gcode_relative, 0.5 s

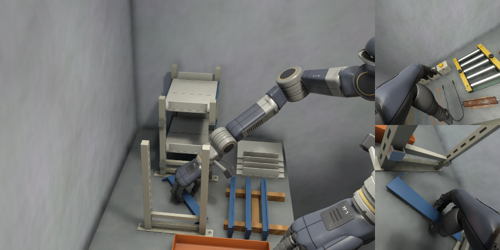R 592 -299 870, 9 -19 -98, 91 42 0, 28, tips 15 26 125, 23 68 126, 6 69 125, -10 40 66, -21 39 60. L 434 402 1309, 0 0 -100, -100 0 0, 96, tips 15 12 123, 21 -106 124, 4 -106 125, -13 -107 122, -28 -104 102. Base. Camera 636 831 1812, -3 -86 -51, -100 3 1

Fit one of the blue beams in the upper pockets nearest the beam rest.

T1 G91 G1 X0.0 Y0.0 Z0.0 A0.0 B0.0 C0.0 S10.5
T1 M100 (thumb) 2.0 16.7 -5.3
T1 M100 (index) -0.7 -6.7 -2.2
T1 M100 (middle) -1.0 -5.9 -2.3
T1 M100 (ring) 0.0 0.0 -3.1
T1 M100 (little) -0.2 0.0 -3.1
